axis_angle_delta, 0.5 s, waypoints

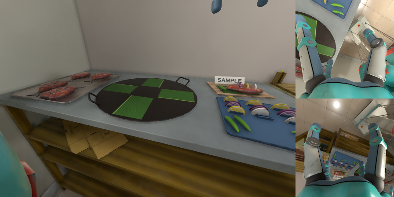R 301 -378 310, 0 0 -100, 0 100 0, 126, tips 0 -73 123, 72 0 123, 0 72 123, -72 0 123. L 409 64 280, 1 -1 -100, 0 -100 1, 106, tips 0 62 125, 94 0 111, 0 -58 126, -95 0 110. Base. Head 40 27. Camera 146 59 218, 68 57 -45, 64 -77 0

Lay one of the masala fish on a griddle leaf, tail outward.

right position: 0.1 -0.1 0.0; rotation: -0.99 0.17 0.01 0.1
left position: -0.6 17.2 -5.0; rotation: 0.44 0.03 0.90 0.6; gripper: 12.3; thumb: 0.0 0.7 -0.2; index: 0.3 0.0 -0.3; middle: 0.0 -1.1 -0.3; ring: -0.1 0.0 -0.1
base: 0.0 0.0 0.0
